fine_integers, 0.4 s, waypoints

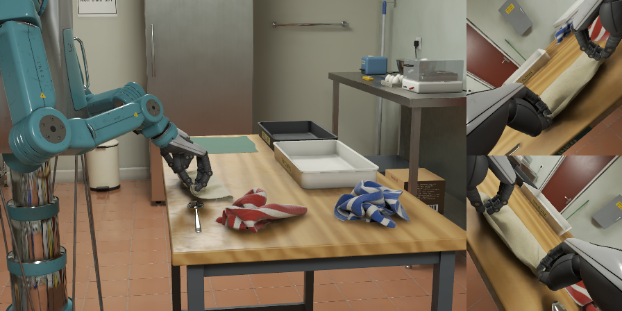R 393 -120 35, 7 2 -100, 96 28 7, 0, tips 15 46 122, 22 57 125, 4 56 123. L 366 61 36, 7 0 -100, -100 0 -7, 0, tips 15 -44 122, 21 -57 124, 4 -55 124. Base. Camera 292 -1652 437, 13 97 -21, 99 -13 -1
39272,-12005,3520,18603,24759,877,0,1539,4594,12167,2186,5745,12461,433,5553,12331,36568,6119,3622,-21918,21829,-823,0,1494,-4356,12200,2081,-5680,12446,400,-5527,12393,0,0,0

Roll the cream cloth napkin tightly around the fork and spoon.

38927,-11556,2920,18756,24962,415,2737,1499,2500,12479,2135,6796,12558,435,6747,12548,36223,6568,3022,-22132,21947,-346,2708,1501,-2527,12400,2078,-6827,12538,390,-6771,12520,28,3,0
